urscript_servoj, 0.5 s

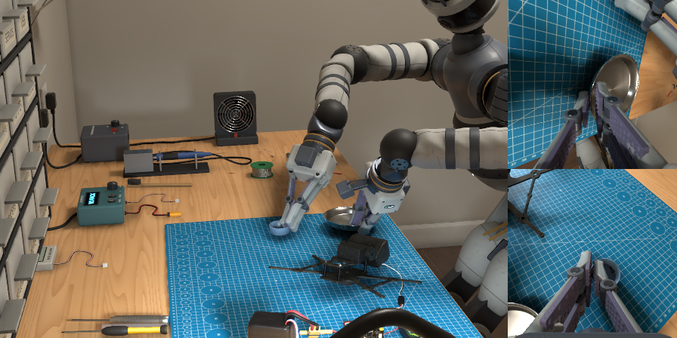R joints 124 -19 73 59 78 39 -145, 518 269 38, 45 53 -72, 81 -58 8, 2. L joints 130 87 74 108 -57 -69 -157, 382 303 33, 11 -59 -80, 13 -79 60, 7. Torso joints 347. Camera 752 1753 623, -11 -95 -31, -99 12 -3
servoj([2.1612, -0.3294, 1.2725, 1.0278, 1.3618, 0.6887, -2.5357]) # right
rq_move(251) # right
servoj([2.2646, 1.5184, 1.2841, 1.8858, -0.9927, -1.1968, -2.7379]) # left
rq_move(239) # left
set_torso([0.347])

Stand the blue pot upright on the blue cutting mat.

servoj([2.1503, -0.3300, 1.2619, 1.0285, 1.3492, 0.6788, -2.5256]) # right
rq_move(219) # right
servoj([2.2627, 1.5172, 1.2814, 1.8857, -0.9969, -1.1933, -2.7375]) # left
rq_move(216) # left
